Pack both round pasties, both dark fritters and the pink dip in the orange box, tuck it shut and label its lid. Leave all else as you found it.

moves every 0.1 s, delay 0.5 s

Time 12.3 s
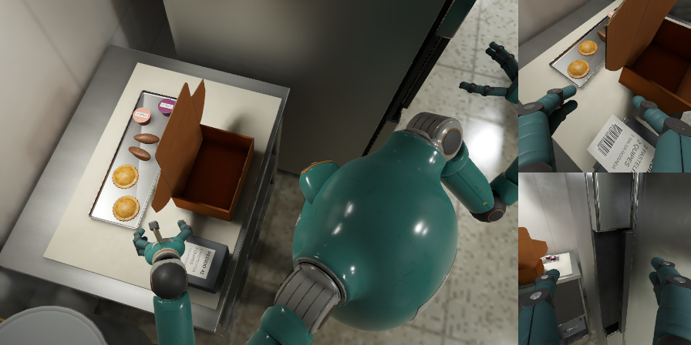C567 R645725416423507564564500577126t500425646i512574647m488574647e659777341 L446758318478574564596503529079t500549645i512452647m488452647e474746214

L503500502
hold
hold
hold
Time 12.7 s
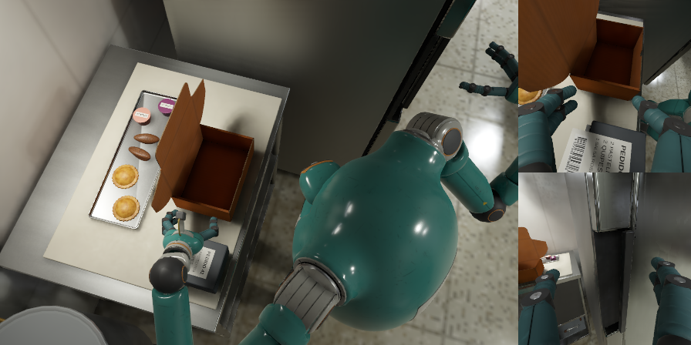C567 R645725416423507564564500577126t500425646i512574647m488574647e659777341 L463757325510570570599499487079t500549645i512452647m488452647e472748217

L498506505494500500500t500495500i500504500m500504500
L497512509488499501500t500494500i500505500m500505500
L495515512484499503500i500505500m500505500
L494516513482499503500t500496500i500505500m500505500
L494519514482498503500t500492500i500506500m500506500
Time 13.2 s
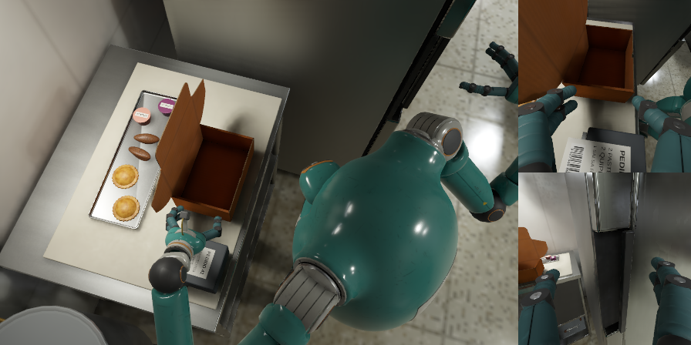C567 R645725416423507564564500577126t500425646i512574647m488574647e659777341 L465757326513568572598500481079t500549645i512452647m488452647e472750218

L496522515483498503500t500498500i500503500m500503500
L499523514489499502500t500492499i500506499m500506499
L503522515495500501500t500502500i500499500m500499500
L508514524i500499500m500499500
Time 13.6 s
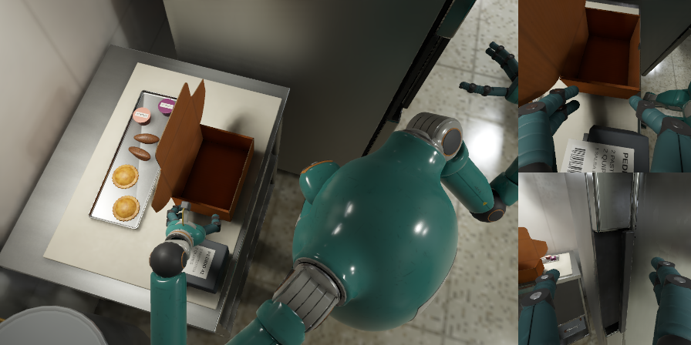C567 R645725416423507564564500577126t500425646i512574647m488574647e659777341 L463762329511579561598500482070t500544645i512456647m488456647e464741224

L512505534
L514501539
L515500540i500499500
L515499539
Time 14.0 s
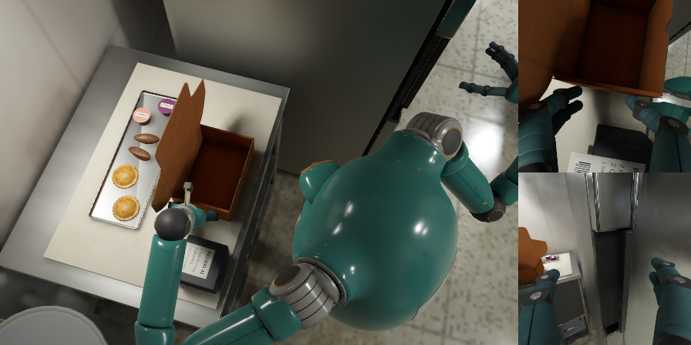C567 R645725416423507564564500577126t500425646i512574647m488574647e659777341 L461771335507591541599500485060t500539645i512461646m488461646e453738239

L514499539
L514500539500501501500
L514500539
L514500539
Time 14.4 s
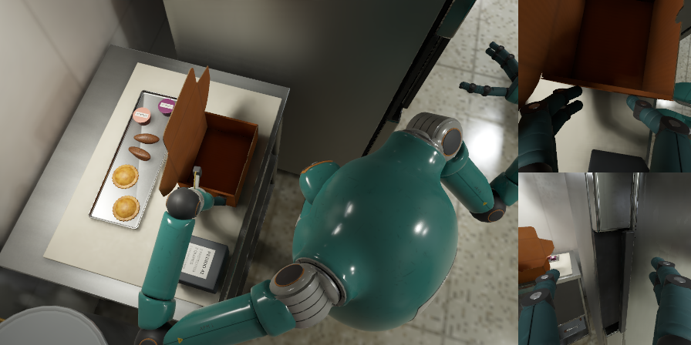C567 R645725416423507564564500577126t500425646i512574647m488574647e659777341 L466775348507591540599500485063t500540645i512460646m488461646e448745255

L514500538
L512500532
L509500524
L504500512
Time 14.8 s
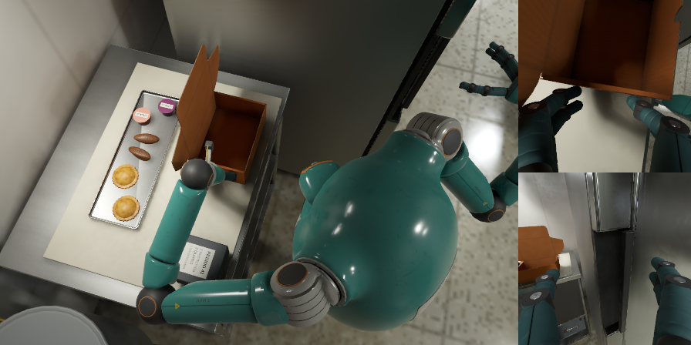C567 R645725416423507564564500577126t500425646i512574647m488574647e659777341 L472775365506592540599500484063t500541645i512460646m488461646e447748276

hold
L500500500
hold
L500499499
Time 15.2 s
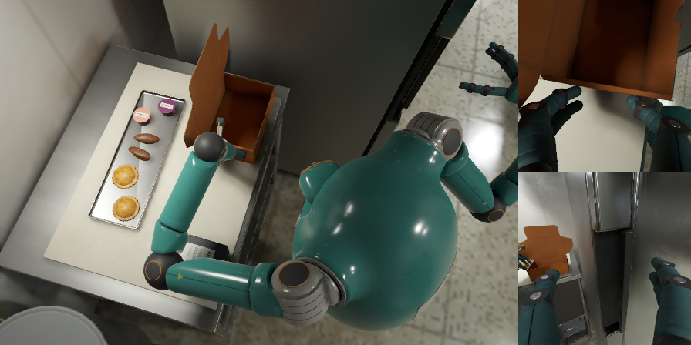C567 R645725416423507564564500577126t500425646i512574647m488574647e659777341 L479775381506592539599500484063t500541645i512460646m488461646e449749294

L498496491
L494492480501499500500t500502500i500498500m500497500
L482492470501494499500
L471495464501489499500t500502500m500498500
L463497463501486500500
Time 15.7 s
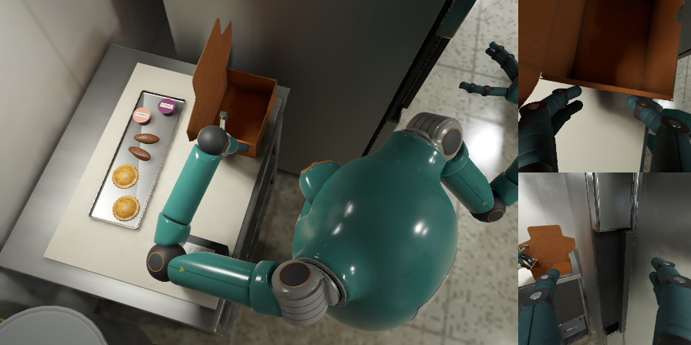C567 R645725416423507564564500577126t500425646i512574647m488574647e659777341 L480775384506592540599500484063t500541645i512460646m488461646e450749297

L459497467502485500500
L455498482503484500500
L452499500504484501500
L453500518504486501500
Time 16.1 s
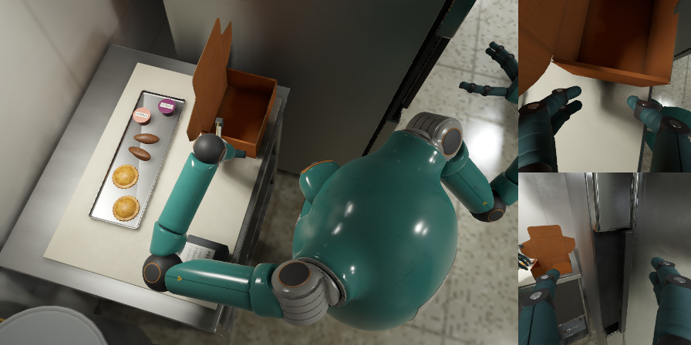C567 R645725416423507564564500577126t500425646i512574647m488574647e659777341 L476772377505591541599500488066t500542645i512459646m488459646e448748289

L458500531505488502500
L464500539505490502500
L468500543505491502500
L470500545504492503500
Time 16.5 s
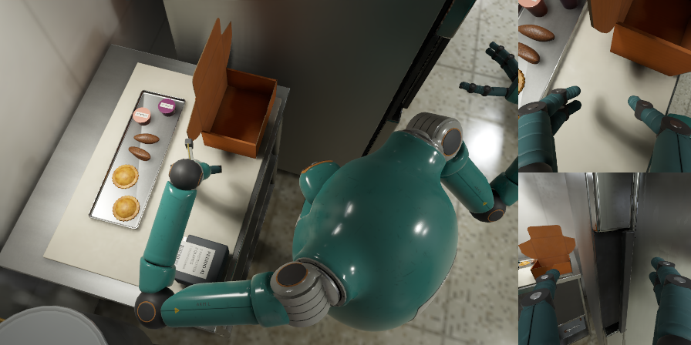C567 R645725416423507564564500577126t500425646i512574647m488574647e659777341 L458771364496590544599500510067t500543645i512458646m488458646e446747271

L471500546504493503500
L472500547505493503500e505493540
L473501547505493503500e507492540
L473504546504493503500e510492542
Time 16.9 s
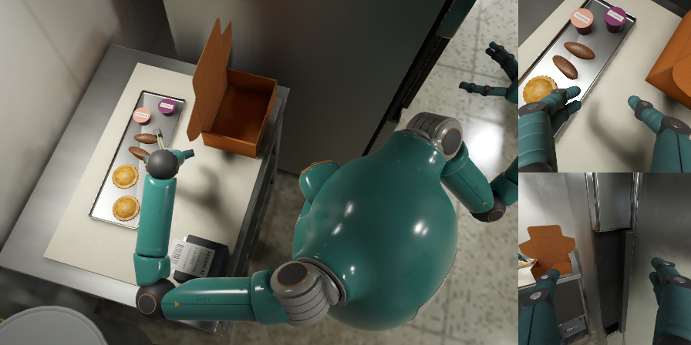C567 R645725416423507564564500577126t500425646i512574647m488574647e659777341 L439771376486586549596499529067t500543645i512458646m488458646e446748278

L475509542504494502500
L483515529503496502500
L493519514
L498513505
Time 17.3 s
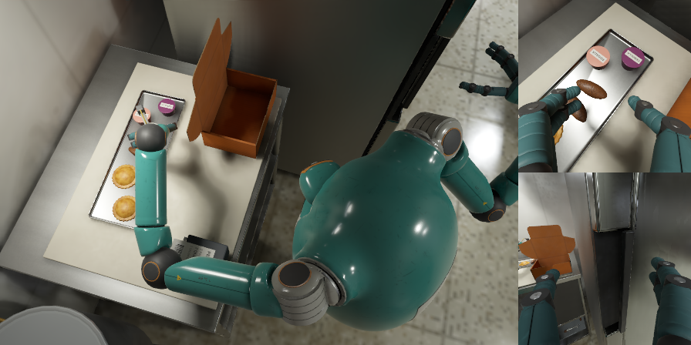C567 R645725416423507564564500577126t500425646i512574647m488574647e659777341 L426771395478583552592500540067t500543645i512458646m488458646e448746295

hold
L501500501
hold
hold
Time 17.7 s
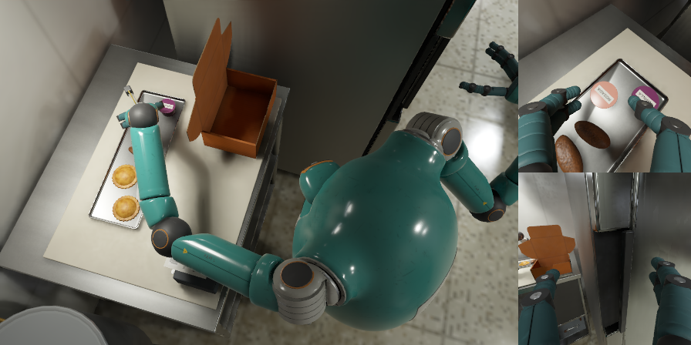C567 R645725416423507564564500577126t500425646i512574647m488574647e659777341 L415775412471580553588500547067t500543645i512458646m488458646e453744311

hold
L499505501
L498510502
L498513502
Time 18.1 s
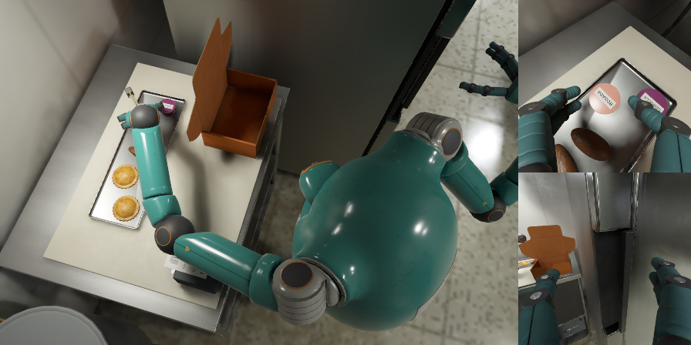C567 R645725416423507564564500577126t500425646i512574647m488574647e659777341 L414778413471579554588500548067t500543645i512458646m488458646e454745312

L497514502
L497513502
L498512502t500496500i500504500m500504500
L501507502t500488500i500512500m500512500
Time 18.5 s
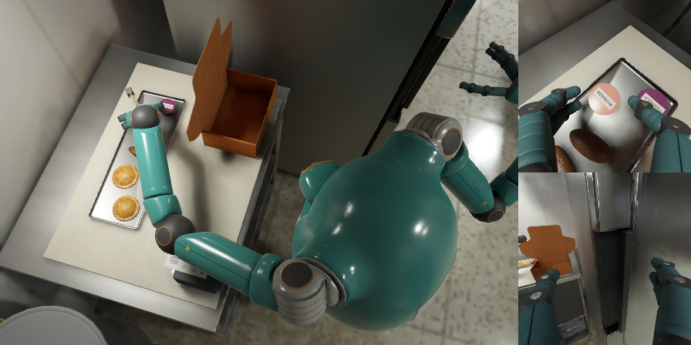C567 R645725416423507564564500577126t500425646i512574647m488574647e659777341 L414779414471579554588500548067t500543645i512458646m488458646e454745312

L503503502t500488500i500512500m500512500
Lt500488500i500512500m500512500
Lt500496500i500503500m500503500
Lt500497499i500502499m500501499
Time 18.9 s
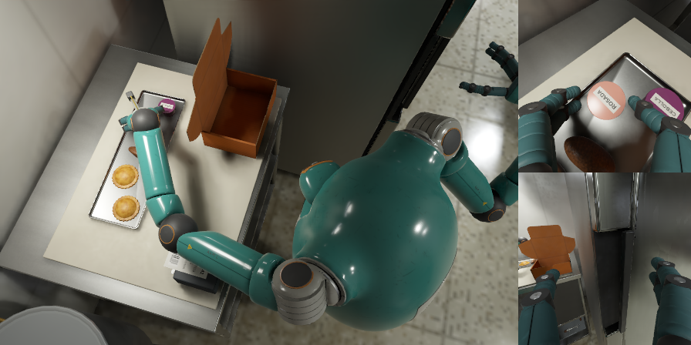C567 R645725416423507564564500577126t500425646i512574647m488574647e659777341 L413785414471579554588500548067t500543645i512458646m488458646e456747313

Lt500494498i500505499m500503499
Lt500493498i500507499m500505499
L500499500i500507499
Lt500492499i500508499m500506499
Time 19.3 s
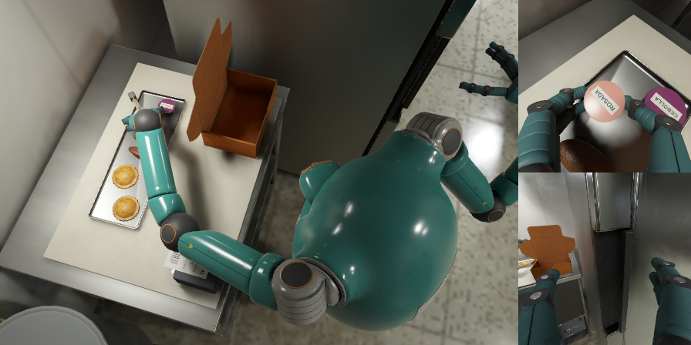C567 R645725416423507564564500577126t500425646i512574647m488574647e659777341 L414787415471579554588500548044t500531646i512469647m488471647e456748314

Lm500506499
hold
L500499499
Lm500506499
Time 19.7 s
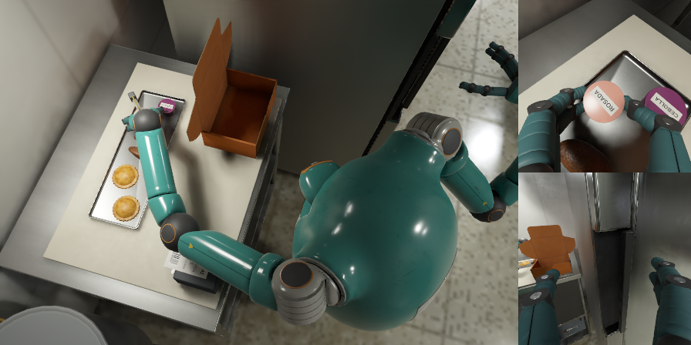C567 R645725416423507564564500577126t500425646i512574647m488574647e659777341 L414787415471579554588500548042t500529645i512470646m488471646e456748314

hold
hold
L500491500
L501481499
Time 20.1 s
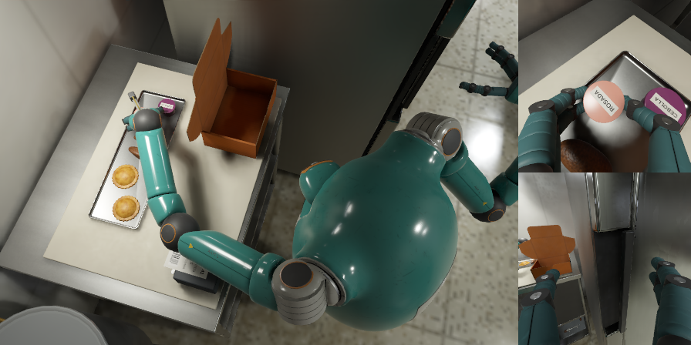C567 R645725416423507564564500577126t500425646i512574647m488574647e659777341 L414786415471579554588500548041t500529645i512470647m488471646e456748314

L505473494500501500500
L510472486500503500500e489493482
L518478473500506501500e485500467
L525486461500508501500e486508455
L529490456500509501500e489509451
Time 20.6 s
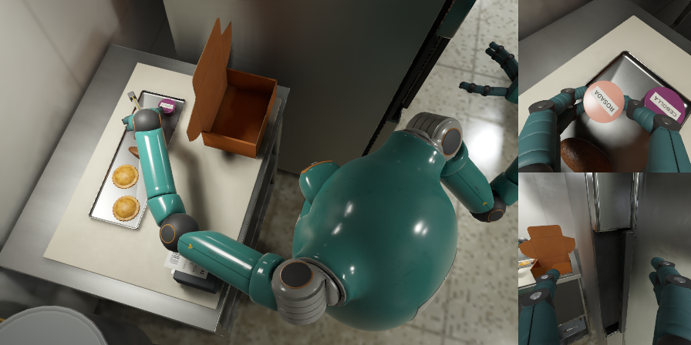C567 R645725416423507564564500577126t500425646i512574647m488574647e659777341 L414785415471579554588500548041t500529645i512470647m488471646e456748314

L530489455500510501500
L530490455500510500500
L529490455500510501500
L529490455500510501500
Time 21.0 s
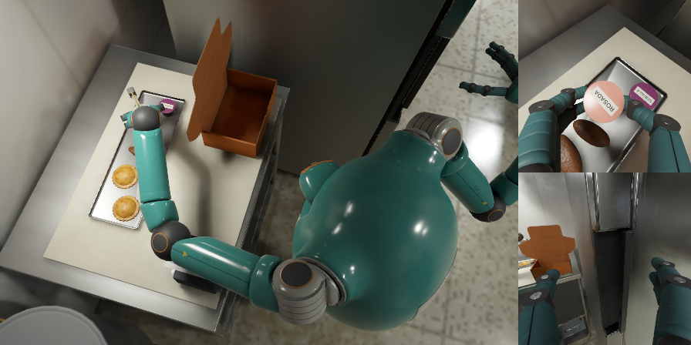C567 R645725416423507564564500577126t500425646i512574647m488574647e659777341 L418773409472579555590501543041t500529645i512471647m488471646e451745305

L530490455500510501500
L531490456500510501500e502491455
L533490458500511501500
L536489462499513500500
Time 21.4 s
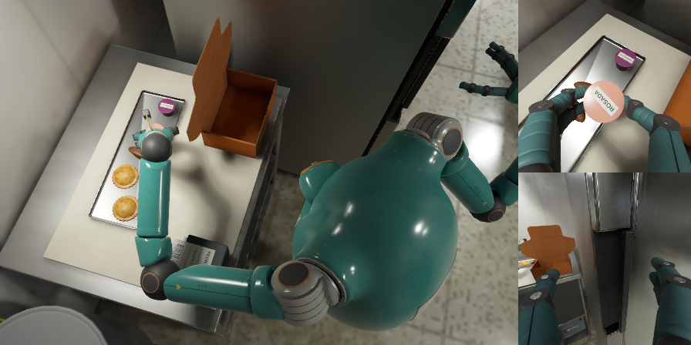C567 R645725416423507564564500577126t500425646i512574647m488574647e659777341 L431769389478578559595503530041t500529645i512471647m488471646e447749284

L540489469499514500500
L545490485500516500500
L547492502500518500500
L542495522499517499500
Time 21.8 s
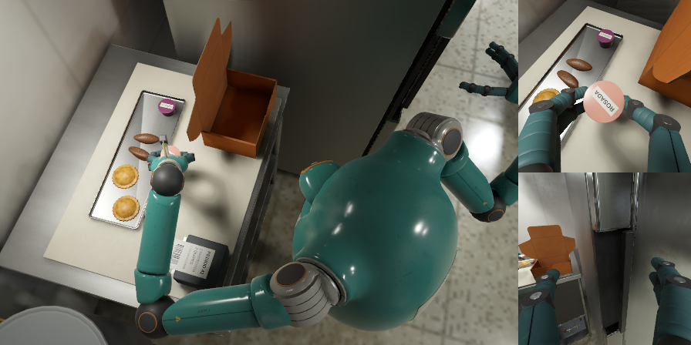C567 R645725416423507564564500577126t500425646i512574647m488574647e659777341 L444764369485577562598506516041t500529645i512471647m488471646e447747264

L534499538499514499500
L527501547499512499500
L521502550499510498500
L518503551499508498500
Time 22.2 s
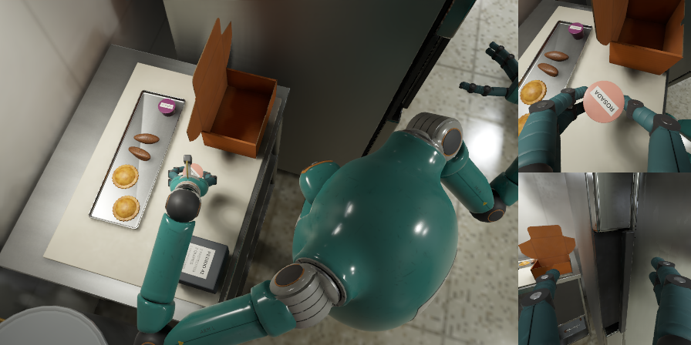C567 R645725416423507564564500577126t500425646i512574647m488574647e659777341 L462760356497577563600508495041t500529645i512471647m488471646e449743252

L516504552500507499500
L515504552500507499500
L515504552500507499500
L514503552500506499500
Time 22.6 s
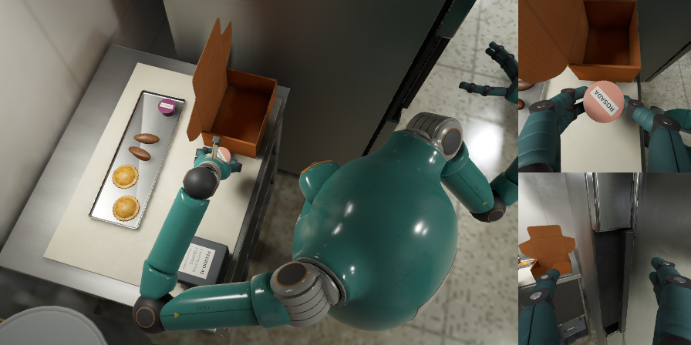C567 R645725416423507564564500577126t500425646i512574647m488574647e659777341 L478759370512578561596507473041t500529645i512471647m488471646e446746272

L514504552500506499500
L514504552500506499500
L513503550499506499500
L511502540500505499500
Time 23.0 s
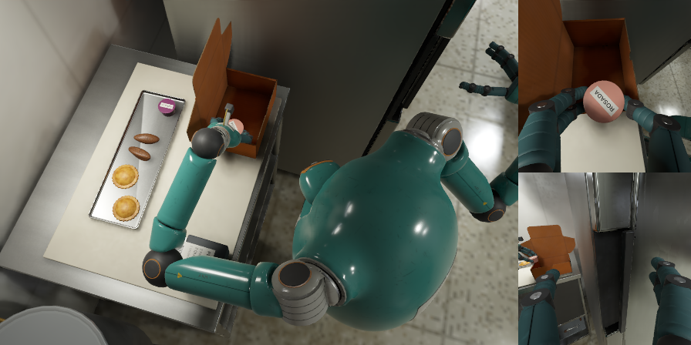C567 R645725416423507564564500577126t500425646i512574647m488574647e659777341 L486761393521579558592503462041t500529645i512471647m488471646e449747296

L507502527501503499500
L503501514
hold
hold
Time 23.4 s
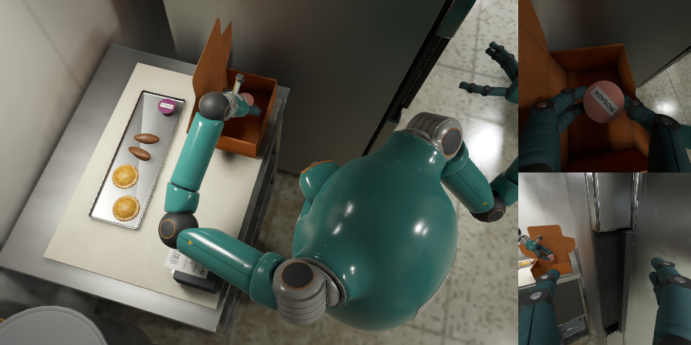C567 R645725416423507564564500577126t500425646i512574647m488574647e659777341 L493763416528579554588501453041t500529645i512471647m488471646e457744317

L499500499500500500500
hold
L499501500
L500508502
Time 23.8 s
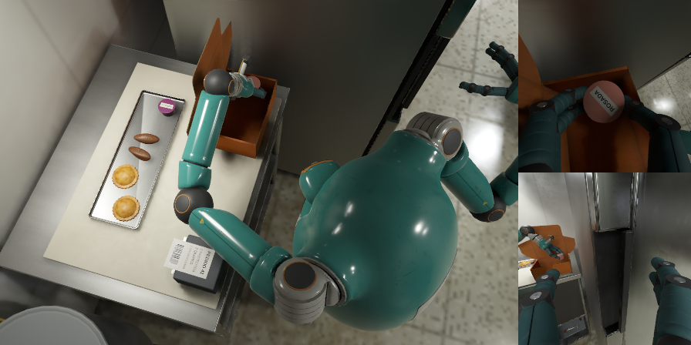C567 R645725416423507564564500577126t500425646i512574647m488574647e659777341 L497764429532579552585500448041t500529645i512471647m488471646e465741329

L501517503
L503528504
L503536505
L503536505
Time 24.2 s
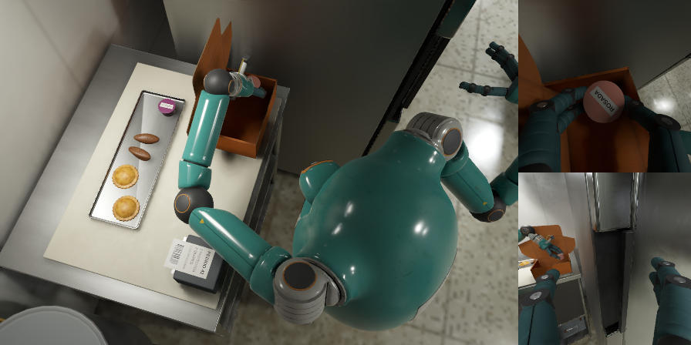C567 R645725416423507564564500577126t500425646i512574647m488574647e659777341 L497764429532579552585500448041t500529645i512471647m488471646e464741329

L502529504e504511499
L502522503
L501516501t500494499i500506499m500504500
L501508501t500498500i500502500m500501500
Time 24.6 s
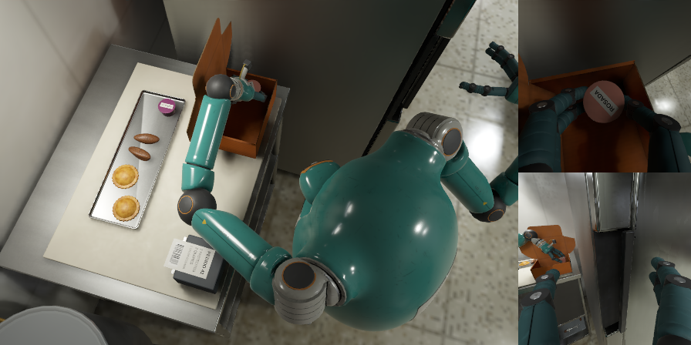C567 R645725416423507564564500577126t500425646i512574647m488574647e659777341 L498773430532579552585500448041t500529645i512471647m488471646e466745329

Lt500501500i500499500m500499500
Lt500502500i500498500m500498500
Lt500503500i500497500m500497500
Lt500504500i500496500m500496500
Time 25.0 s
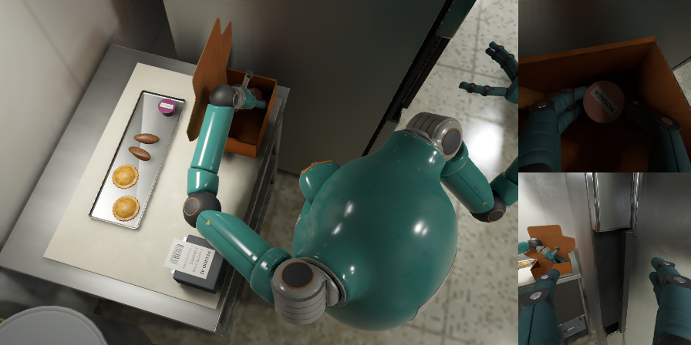C567 R645725416423507564564500577126t500425646i512574647m488574647e659777341 L499785432532579552585500448041t500529645i512471647m488471646e468751328

Lt500508500i500493500m500493500
hold
Li500497500
Li500499500
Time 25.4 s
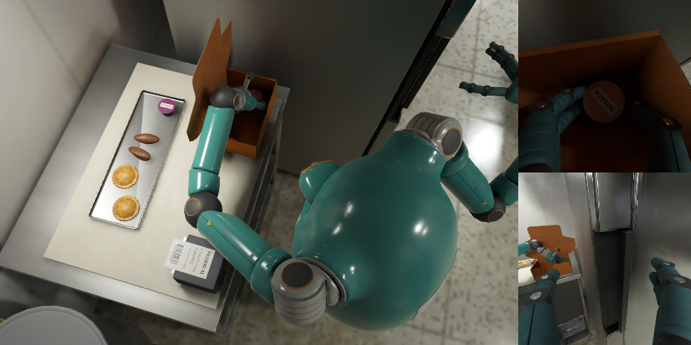C567 R645725416423507564564500577126t500425646i512574647m488574647e659777341 L499787432532579552585500448045t500531646i512469647m488470646e469752328

hold
hold
L500490497
L499478494t500496500i500504500m500504500
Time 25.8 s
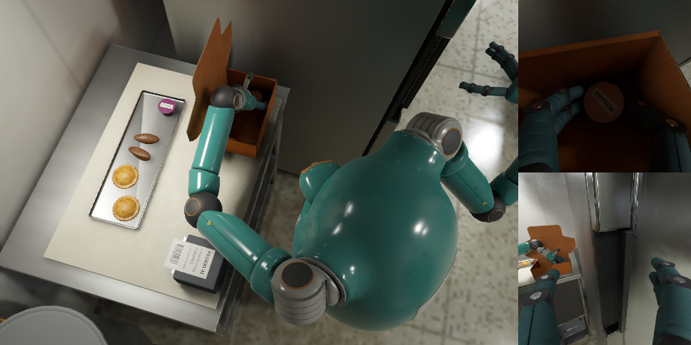C567 R645725416423507564564500577126t500425646i512574647m488574647e659777341 L499786432532579552585500448058t500538646i512463647m488464646e469752328

L498467490500499500500t500492500i500507500m500506500
L497464484500498500500t500496500i500503500m500503500
L493468471501494501500t500493499i500506499m500506499
L488477459502490501500t500495500i500505500m500505500
L486484451502488501500t500495500i500505500
L486487450502488502500t500499500i500501500m500500501
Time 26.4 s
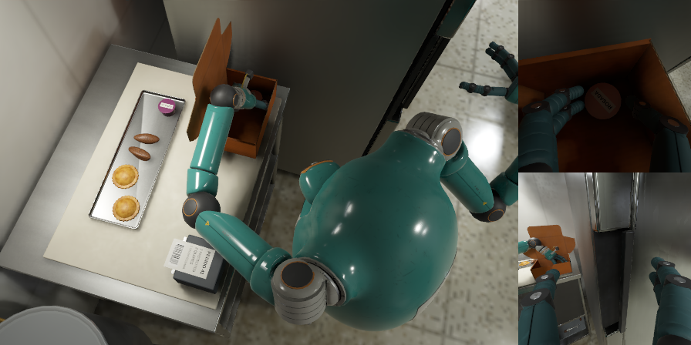C567 R645725416423507564564500577126t500425646i512574647m488574647e659777341 L498782431532579553585500448059t500539646i512463647m488463646e467750328

L485487450502487502500t500496499i500503499m500503499e480500456
L484488450502487502500t500499500i500502500m500502500
L482490451502487502500t500497500i500502500
L479492452503487502500t500495499i500504499m500504499
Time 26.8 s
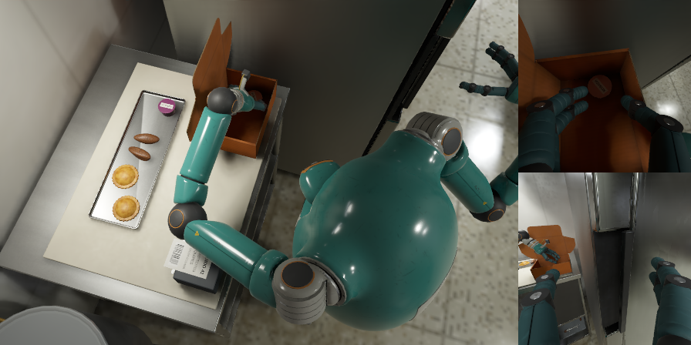C567 R645725416423507564564500577126t500425646i512574647m488574647e659777341 L495768419526578557590502456044t500531645i512469646m488469646e459748318

L475496454503487502500t500501500i500500501m500501500
L471499456503486502500i500499500
L466502459504486502500m500499501
L464505463505487503500
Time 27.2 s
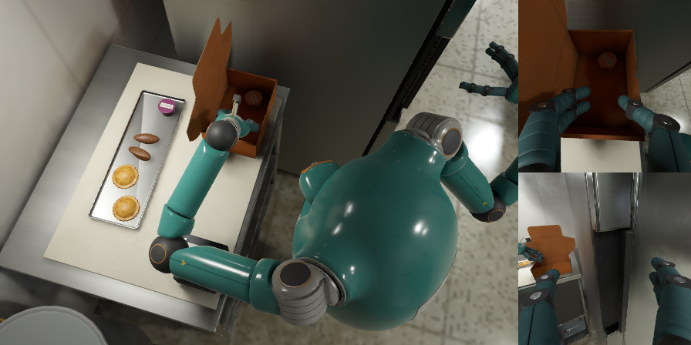C567 R645725416423507564564500577126t500425646i512574647m488574647e659777341 L488762397511576563596507475038t500527645i512473646m488472646e450748299

L461508466505488503500e509498444
L459510469505488503500e512497446
L457513472505488503500e516499451
L456515474505488502500
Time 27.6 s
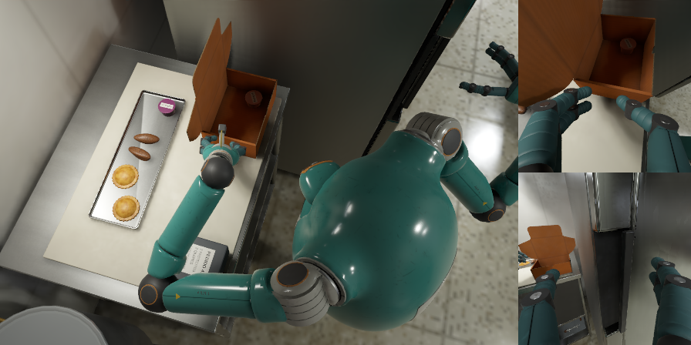C567 R645725416423507564564500577126t500425646i512574647m488574647e659777341 L476760376495573568599511496036t500527645i512474647m488474646e447749277

L454516477505488502500
L454517478505489503500
L454517479505489504500
L455517479506489503500
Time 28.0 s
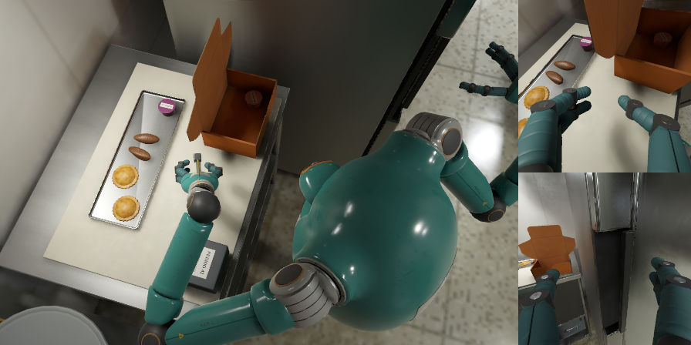C567 R645725416423507564564500577126t500425646i512574647m488574647e659777341 L459763361479567571598514516038t500528645i512473646m488473647e450749252

L455517479506489503500e515508484
L457516480505489503500
L466513484504491502500
L477510489503494501500
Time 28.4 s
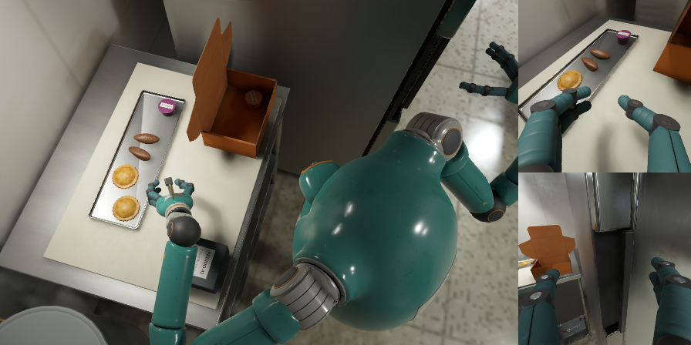C567 R645725416423507564564500577126t500425646i512574647m488574647e659777341 L439770351464561571593516533038t500528645i512473646m488473647e458750236

L488505495501497501500
hold
L500500500
hold
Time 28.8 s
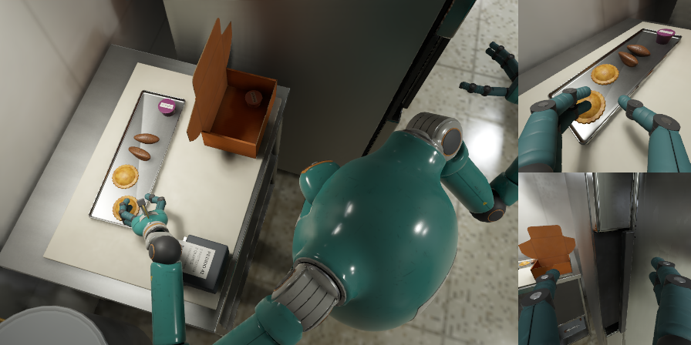C567 R645725416423507564564500577126t500425646i512574647m488574647e659777341 L418777341450553569586516549038t500528645i512473646m488473647e464753229

L500501500
L499506500
L499512499
L498515499
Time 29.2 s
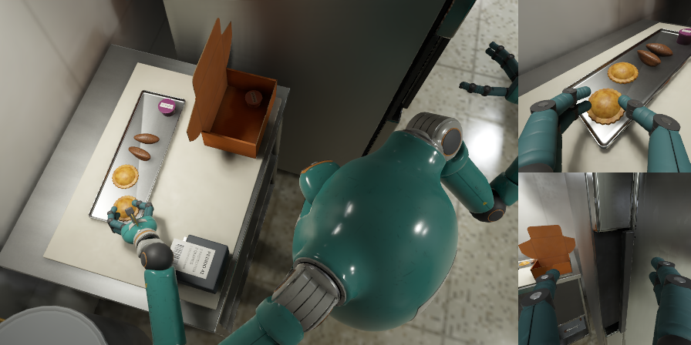C567 R645725416423507564564500577126t500425646i512574647m488574647e659777341 L412779339446551567583516554038t500528645i512473646m488473647e466756228

L496513500
L494508504
L492503508
L491499509
L492496507t500500501e492497507
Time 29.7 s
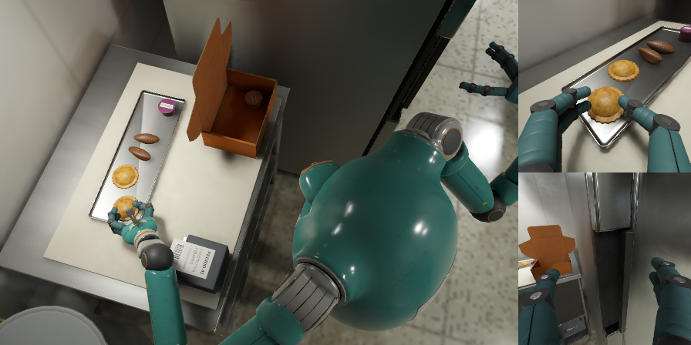C567 R645725416423507564564500577126t500425646i512574647m488574647e659777341 L412782338446551567583516554038t500528645i512473646m488473647e467757228

L497489503e493491502
L501483499
L502486498
hold
